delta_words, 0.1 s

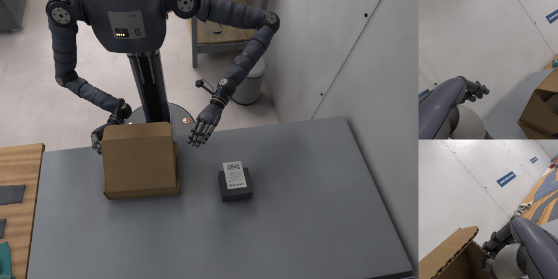R -384 1056 543, 29 2 -96, -92 -26 -28, 0, tips 15 37 124, 21 50 125, 4 48 124, -12 45 119, -27 49 109. L -23 976 563, -34 75 -56, 31 65 69, 93, tips 15 7 125, 21 -101 126, 4 -101 125, -13 -102 122, -28 -101 104. Base. Camera 1196, 2 87 49, 100 -3 0

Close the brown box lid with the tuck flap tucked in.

R left 1 down 2 near 1 tipleft 1t494529486i498476487m500499500r500500500l500500500 L left 10 down 6 near 15 tipaway 2 cw 4 tipright 3 close 1t500500500i500500500m500500500r500500500l500500500 B500500500
